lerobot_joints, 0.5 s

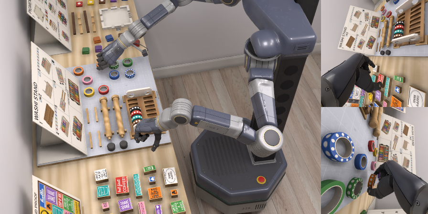R joints 44 63 -91 79 32 -30 -20, 670 -179 52, 64 -32 -70, 49 87 5, 26, tips 15 17 124, 15 72 125, 6 43 72, -9 40 64, -21 39 58. L joints 77 72 -74 97 75 -66 -33, 521 369 162, 22 26 -94, -75 66 0, 34, tips 15 -13 124, 15 -80 126, 6 -44 74, -10 -40 66, -21 -39 60. Torso joints 545. Base. Camera 567 1299 1476, -7 -64 -77, -99 13 -2
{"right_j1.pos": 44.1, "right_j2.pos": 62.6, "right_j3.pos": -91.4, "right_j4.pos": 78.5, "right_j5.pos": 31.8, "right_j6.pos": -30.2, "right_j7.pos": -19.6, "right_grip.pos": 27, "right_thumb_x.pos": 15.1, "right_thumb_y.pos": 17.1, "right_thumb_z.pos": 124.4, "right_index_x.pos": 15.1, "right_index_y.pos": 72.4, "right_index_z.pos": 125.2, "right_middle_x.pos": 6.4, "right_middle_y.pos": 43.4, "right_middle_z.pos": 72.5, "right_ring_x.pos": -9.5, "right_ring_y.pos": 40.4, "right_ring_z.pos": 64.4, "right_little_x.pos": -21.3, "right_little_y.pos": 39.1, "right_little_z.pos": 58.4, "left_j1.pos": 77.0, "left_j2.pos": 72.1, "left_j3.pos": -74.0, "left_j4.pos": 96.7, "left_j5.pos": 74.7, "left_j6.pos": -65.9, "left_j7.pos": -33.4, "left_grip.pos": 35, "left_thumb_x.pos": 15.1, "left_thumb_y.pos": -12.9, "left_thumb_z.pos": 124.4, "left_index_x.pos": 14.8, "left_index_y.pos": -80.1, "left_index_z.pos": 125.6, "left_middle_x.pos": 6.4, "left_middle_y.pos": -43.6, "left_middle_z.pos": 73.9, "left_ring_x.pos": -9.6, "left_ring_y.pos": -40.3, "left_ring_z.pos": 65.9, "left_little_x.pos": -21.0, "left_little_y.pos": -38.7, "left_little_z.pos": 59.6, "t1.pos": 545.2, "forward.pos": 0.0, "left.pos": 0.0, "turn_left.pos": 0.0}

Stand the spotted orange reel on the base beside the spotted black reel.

{"right_j1.pos": 39.2, "right_j2.pos": 64.0, "right_j3.pos": -81.7, "right_j4.pos": 79.9, "right_j5.pos": 54.9, "right_j6.pos": -45.6, "right_j7.pos": -5.6, "right_grip.pos": 11, "right_thumb_x.pos": 16.1, "right_thumb_y.pos": 34.4, "right_thumb_z.pos": 121.3, "right_index_x.pos": 17.0, "right_index_y.pos": 56.3, "right_index_z.pos": 122.2, "right_middle_x.pos": 6.5, "right_middle_y.pos": 43.5, "right_middle_z.pos": 66.7, "right_ring_x.pos": -10.4, "right_ring_y.pos": 40.3, "right_ring_z.pos": 58.9, "right_little_x.pos": -20.7, "right_little_y.pos": 39.6, "right_little_z.pos": 53.8, "left_j1.pos": 76.9, "left_j2.pos": 72.2, "left_j3.pos": -73.9, "left_j4.pos": 96.8, "left_j5.pos": 74.8, "left_j6.pos": -66.0, "left_j7.pos": -33.3, "left_grip.pos": 35, "left_thumb_x.pos": 15.0, "left_thumb_y.pos": -13.0, "left_thumb_z.pos": 124.4, "left_index_x.pos": 15.2, "left_index_y.pos": -80.7, "left_index_z.pos": 125.6, "left_middle_x.pos": 6.4, "left_middle_y.pos": -43.1, "left_middle_z.pos": 73.7, "left_ring_x.pos": -9.6, "left_ring_y.pos": -40.3, "left_ring_z.pos": 66.1, "left_little_x.pos": -20.8, "left_little_y.pos": -38.7, "left_little_z.pos": 59.6, "t1.pos": 544.3, "forward.pos": 0.0, "left.pos": 0.1, "turn_left.pos": 0.0}
